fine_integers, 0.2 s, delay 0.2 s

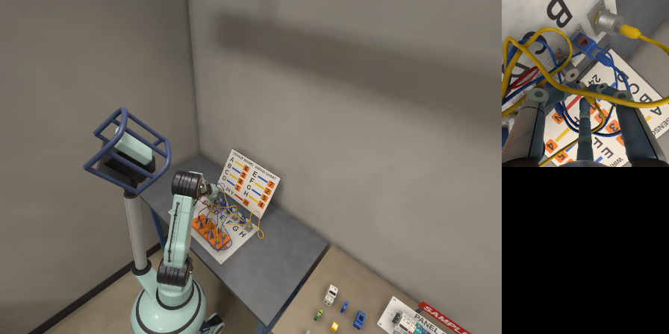R 461 301 103, 62 23 -75, 70 26 67, 18, tips 0 -23 147, 12 5 146, -13 6 147. Base. Camera -209 -497 1191, 60 48 -64, 67 -74 7
46080,30085,10324,14898,21392,8145,1759,0,-2268,14664,1203,532,14649,-1303,648,14684,0,0,0

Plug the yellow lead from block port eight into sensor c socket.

45456,30296,9349,15246,21795,7664,226,0,-2276,14667,369,479,14320,-449,588,14351,1,1,0
